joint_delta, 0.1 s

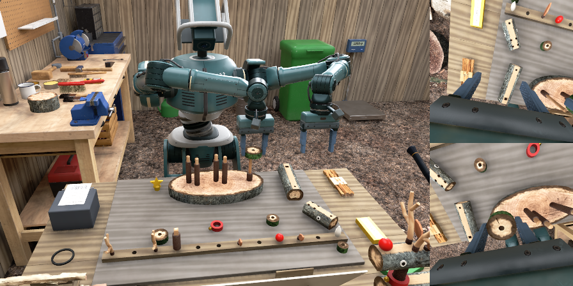R joints 112 -10 -101 72 -65 83 -102, 415 131 1037, 1 0 -100, 0 -100 0, 57. L joints 131 67 -122 110 -79 84 -143, 440 337 1047, 16 -1 -99, -3 -100 0, 84. Torso joints 386. Base. Camera 1350 -120 1556, -88 12 -46, 13 99 1

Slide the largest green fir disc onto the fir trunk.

R502498503510501496512490 L500500500500500500501500 B500500500
